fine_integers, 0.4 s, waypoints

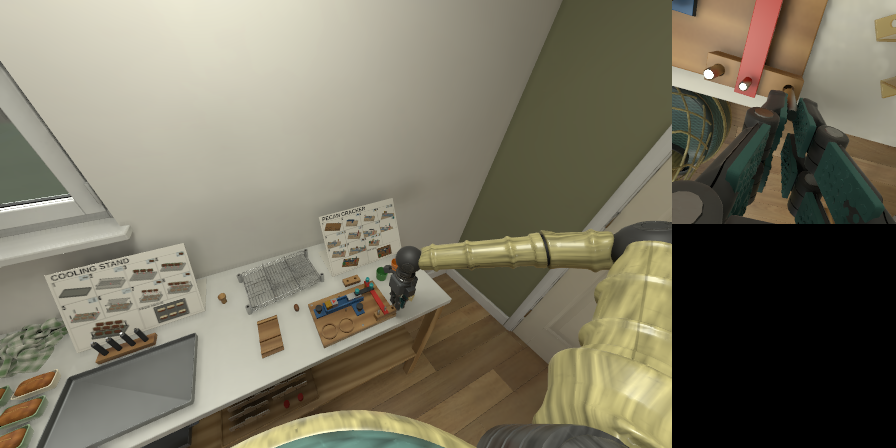R 553 -405 110, 0 0 -100, 11 -99 0, 8. Base. Camera 133 -28 863, 77 -24 -60, -30 -95 0
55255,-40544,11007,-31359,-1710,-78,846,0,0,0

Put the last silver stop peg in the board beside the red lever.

55187,-40531,10668,-31355,-1697,-94,46,-8,0,-6
